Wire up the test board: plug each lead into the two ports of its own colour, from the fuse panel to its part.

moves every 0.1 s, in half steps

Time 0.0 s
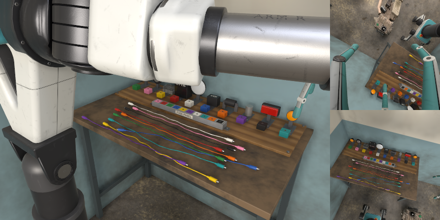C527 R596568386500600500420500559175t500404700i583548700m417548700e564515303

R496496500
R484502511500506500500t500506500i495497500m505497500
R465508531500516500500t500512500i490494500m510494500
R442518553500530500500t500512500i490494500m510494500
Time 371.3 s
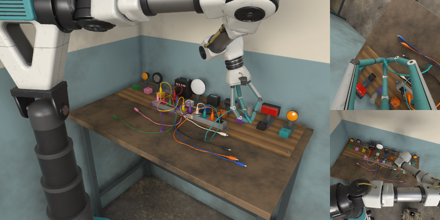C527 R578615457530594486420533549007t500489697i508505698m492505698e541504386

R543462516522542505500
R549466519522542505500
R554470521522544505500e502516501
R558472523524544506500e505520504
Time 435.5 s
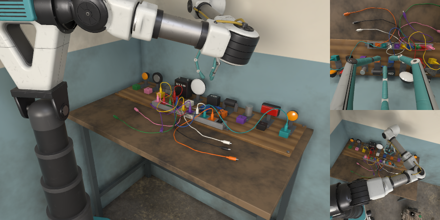C527 R550596518499600499460500592030t500479700i518511700m482511699e548539427

R572560586
R567572581
R561586572
R552598562
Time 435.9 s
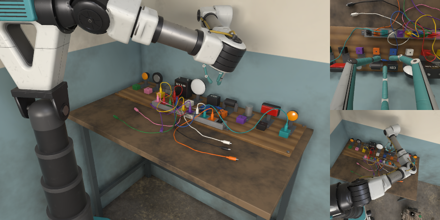C527 R561608531499600499460500592030t500479700i518511700m482511699e544548441

R541604551
R532604538
R523596527
R516584518
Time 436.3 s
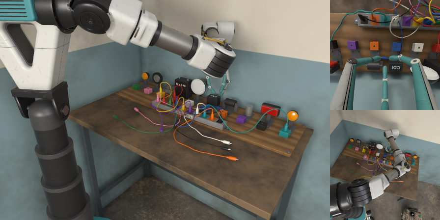C527 R566624538499600499460500592030t500479700i518511700m482511699e539556449

R510570513
R508556508
R502536505
R499518502
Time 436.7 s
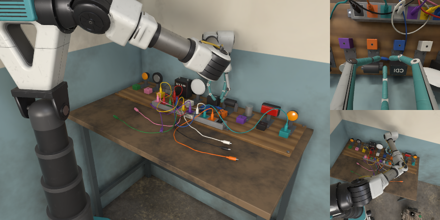C527 R568633540500600500460500592030t500479700i518511700m482511699e536559452

R498506499
hold
hold
hold
R496506500
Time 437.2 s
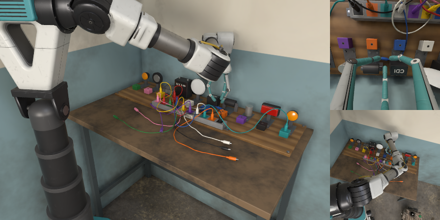C527 R568634540500600500460500592030t500479700i518511700m482511699e536560452

R497516503
R497528503500498500500
R498532504
R497534501
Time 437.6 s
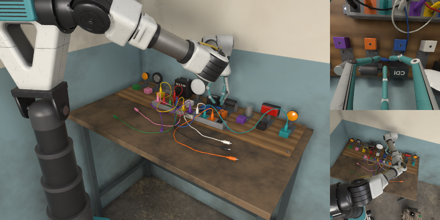C527 R568638540500600500459500591030t500479700i518511700m482511699e535561454

R497532501501498498500
R496532498
R496528498
R496520494500498500500
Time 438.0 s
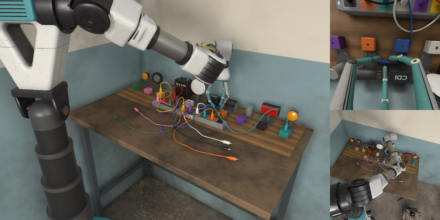C527 R568643541500600500459500591030t500479700i518511700m482511699e534563454

R494508493
R491500490
R490496489
R490496487
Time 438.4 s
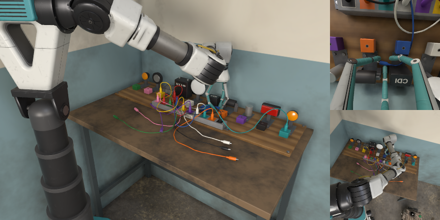C527 R567645540500600500458500591030t500479700i518511700m482511699e534564453

R490498487
R491496490
R492496492
hold
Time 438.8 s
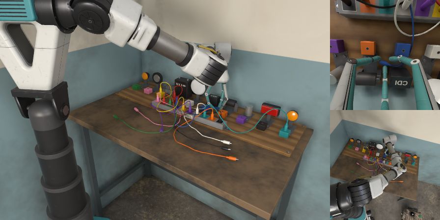C527 R566645538500600500458500591029t500479700i516512699m482511700e534564452

R493498495i503498500
Ri504498500
R495498496i505498501
Ri506498501
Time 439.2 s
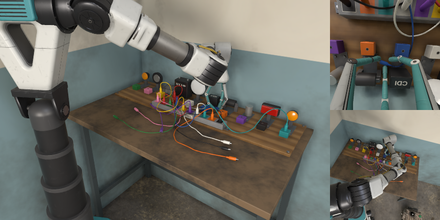C527 R566645538500600500458500591028t500479700i515512699m482511700e534564451

Ri507498501
Ri508497501
hold
Ri509497501
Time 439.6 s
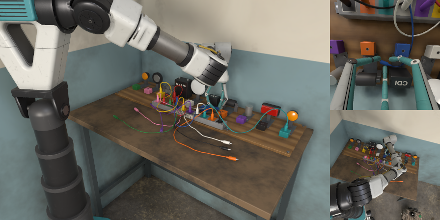C527 R566645538500600500458500591029t500479700i516512699m482511699e534564451

hold
R495498496501500498500i510496501
R494498493507502494500
R492498492514506488500i510496502
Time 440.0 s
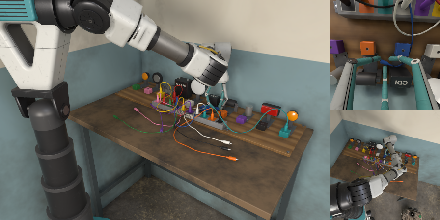C527 R566645539501600502459499591029t500479700i517511699m482511699e534564451

R491498490518516484500i510497502
R490498489520526485500t500502500i505497501m502499500
R491500492514534487500t500504499i498496499m505497499
R492502494508538491500t500508498i491494497m510494497
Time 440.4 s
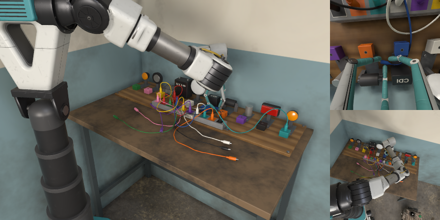C527 R566645538510599510472493596022t500482699i515509699m485509699e536564442

R495500496504542495500t500499500i502500501m499500500
R499500497501542498500t500497501
R499498497501534498500i505503502m493502502
Rm492499502
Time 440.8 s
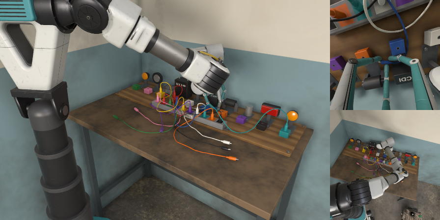C527 R565645538513599508492493599024t500481700i517509700m489513699e534567442

Rm491497502
Ri500501500m491496502
Rm490495501
Ri501502500m490494501
Rt500502500i499500500m494493500
R504498495501500503500t500503499i496498499m500492499
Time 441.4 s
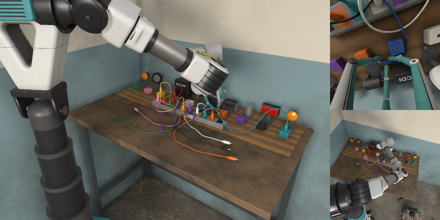C527 R565645538514599508494493600025t500481700i516509699m488514699e534567442

R501498494501498503500t500507498i491495497m506490497
R498498495t500506498i491495497
R497498497500498500500t500499501i503502501m494500502
R497496501499492502500i505504502m494502502
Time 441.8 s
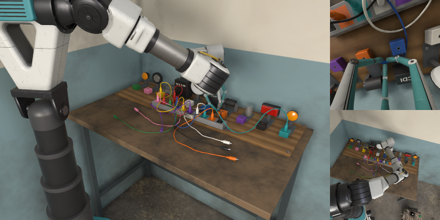C527 R565645538513599508493492599013t500486698i511505698m489507698e534567442

R499496502496482505500t500496502i506505503m494502502
R503496503493472510500t500499501i502501501m495503502
R504498506490466513500m495504501
R505500509487462514500t500501499i499499499m495507501
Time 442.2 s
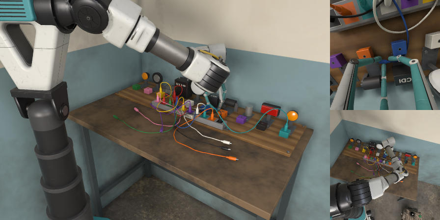C527 R565645537508599507482495598020t500482700i515509700m487502699e535566444

R504500511486462513500m494509502
R504500511489470510500m492511503
Rm499502500
Rm503498499
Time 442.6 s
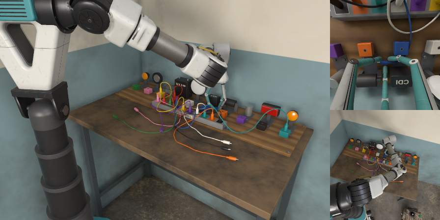C527 R566646539502600502467499594024t500483699i515508699m482511701e534564450

hold
hold
hold
R499498497497500501500
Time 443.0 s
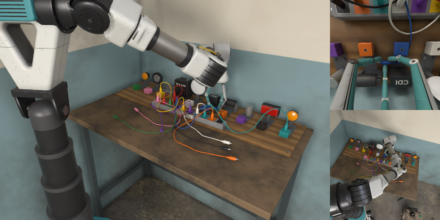C527 R566645539501600501465499594022t500483699i515508699m485509700e534564451

R500498496497500503500
hold
R500496496
hold
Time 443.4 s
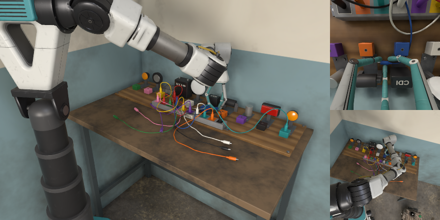C527 R566646539500600500465500594022t500483699i515508699m485509700e534564452

hold
Rt500502500i498499500m503498499
Rt500504500i496498500m505497499
Rm504497500
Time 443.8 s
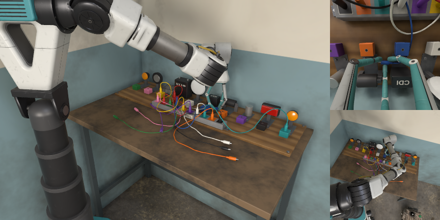C527 R566645538500600500465500594018t500485699i513507699m486508699e534564452

Rt500499500i496498500m499500500
Ri496498500
Rt500503499i498499499m504497498
Rt500509498i492496497m511493497
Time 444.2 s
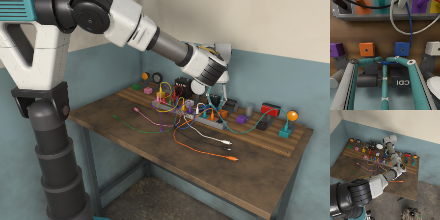C527 R566645538500600500465500594016t500485699i510505699m485508699e534564452

Rt500513496i487492494m518490494
Rt500513495i484492493m519489492
Rt500511496m519489492
hold
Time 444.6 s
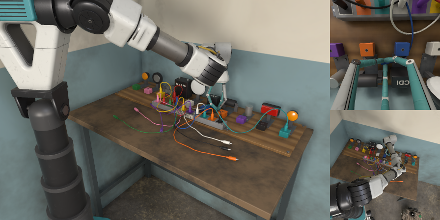C527 R566645538500600500465500594006t500492697i506499696m489508699e534564452

hold
R496488498
R495480496
R495470496
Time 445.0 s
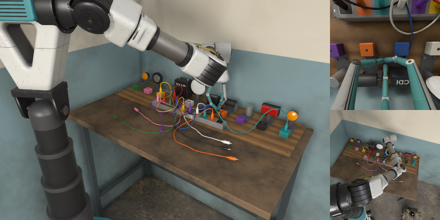C527 R566644538500600500465500594005t500493697i506499697m489508699e534564452

R494466493
R493464495
R494464493
R496464494
